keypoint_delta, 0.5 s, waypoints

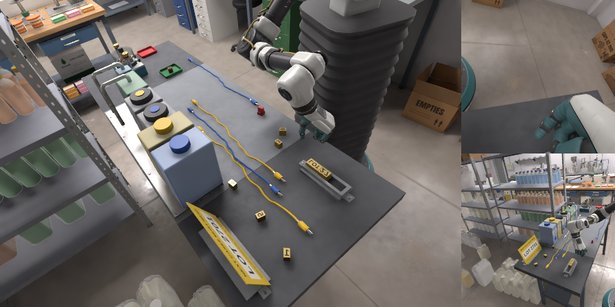R 173 601 580, -19 98 8, 97 20 -13, 24, tips 15 19 124, 16 74 125, 6 43 74, -10 41 66, -22 39 59. Base. Camera 685, -10 74 67, 99 14 0

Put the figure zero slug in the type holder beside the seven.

R507508511491468585473492541t500500500i500500500m500501499r500500500l500500500 B500500500
